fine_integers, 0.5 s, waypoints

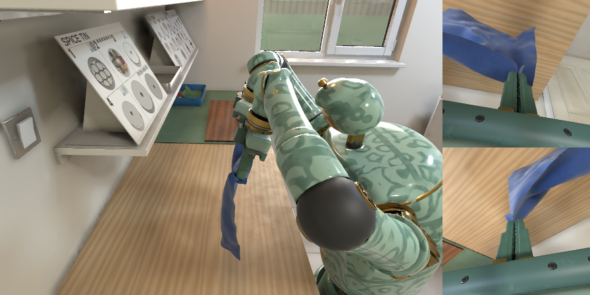R 445 -105 314, 24 -12 -96, 46 89 0, 2. L 447 99 314, 26 -1 -96, 0 100 -1, 2. Base. Camera 480 656 676, 3 -88 -47, -100 -4 2
44547,-10453,31436,6885,27913,-875,170,44685,9895,31389,-30,28735,-114,185,0,0,0

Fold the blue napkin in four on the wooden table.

43709,-10449,32450,7021,27973,-926,95,43832,9875,32456,-31,28828,-114,162,7,18,1
